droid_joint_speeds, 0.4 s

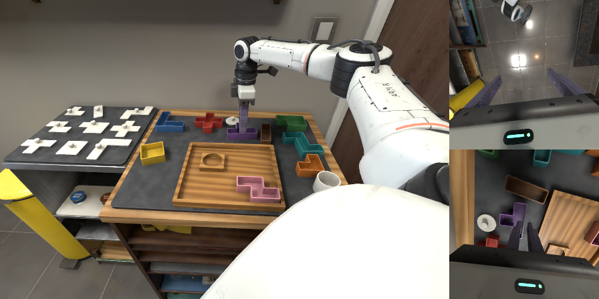R joints 100 64 -107 59 98 -86 -51, 497 -564 67, 0 0 -100, -70 71 0, 17. L joints 11 112 -12 122 -72 79 -111, 322 417 127, 0 0 -100, -68 73 0, 128. Torso joints 361. Base. Head -48 40. Camera 127 -63 480, 52 -57 -64, -74 -67 0

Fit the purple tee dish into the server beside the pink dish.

[-0.12, 0.00, 0.01, -0.01, 0.01, 0.11, 0.00, 0.87, 0.01, 0.00, -0.01, 0.00, 0.00, 0.00, 0.00, 0.00, 0.000, 0.000, 0.000, 0.000, 0.00, 0.00]
